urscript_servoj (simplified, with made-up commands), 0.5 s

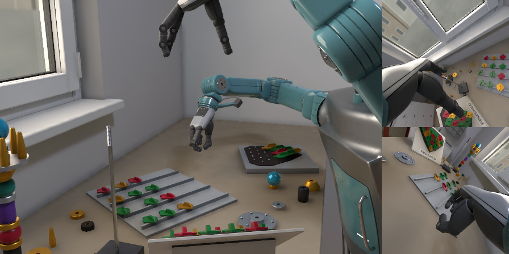R joints 115 82 -84 115 112 -60 -22, 520 -293 81, 1 10 -99, 60 80 9, 9, tips 17 30 107, 18 64 108, 7 43 74. L joints 159 16 -80 66 94 -105 52, 560 87 416, 0 0 -100, -100 0 0, 96, tips 15 12 123, 21 -106 124, 4 -106 125. Torso joints 82. Base. Camera 618 846 464, -5 -96 -26, -100 6 -1
right: servoj([2.0117, 1.4254, -1.4698, 2.0124, 1.9533, -1.0405, -0.3807])
right: rq_move(232)
right: set_thumb([0.017, 0.030, 0.107])
right: set_index([0.018, 0.064, 0.108])
right: set_middle([0.007, 0.043, 0.074])
left: servoj([2.7679, 0.2740, -1.3961, 1.1554, 1.6360, -1.8401, 0.9047])
left: rq_move(0)
left: set_thumb([0.015, 0.012, 0.123])
left: set_index([0.021, -0.106, 0.124])
left: set_middle([0.004, -0.106, 0.125])
set_torso([0.082])
set_base([0.000, 0.000, 0.0000])

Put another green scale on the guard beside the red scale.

right: servoj([2.0575, 1.0434, -1.5618, 1.8005, 1.6241, -0.9222, 0.0919])
right: rq_move(230)
left: servoj([2.7669, 0.2745, -1.3960, 1.1557, 1.6364, -1.8396, 0.9050])
set_base([0.000, 0.000, -0.0001])
